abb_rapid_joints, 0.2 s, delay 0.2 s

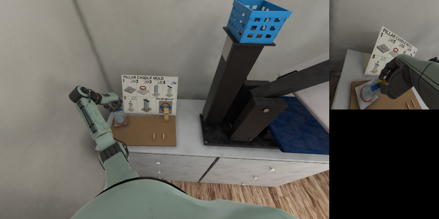R joints -11 43 74 -40 -102 62, 768 7 172, 2 -6 -100, 42 -90 6, 13, tips 13 40 147, 32 70 149, 5 74 150, -14 51 67. Torso joints 597. Base. Camera 101 -34 814, 59 -29 -75, -44 -90 0
MoveAbsJ [-11.3,42.6,73.6,-40.0,-101.7,62.4], vmax, fine, tool0;
g_MoveTo 12.5;
Set_thumb [12.6,40.0,147.4];
Set_index [32.0,69.7,149.0];
Set_middle [5.5,73.5,150.3];
Set_ring [-13.6,51.3,67.4];
Set_torso [596.6];
Set_base [0.0,0.0,0.0];

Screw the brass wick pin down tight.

MoveAbsJ [-11.2,42.4,78.6,-40.1,-103.4,58.6], vmax, fine, tool0;
g_MoveTo 26.9;
Set_thumb [16.1,31.4,147.5];
Set_index [31.6,79.3,149.2];
Set_middle [6.1,80.7,149.9];
Set_ring [-13.6,50.3,71.4];
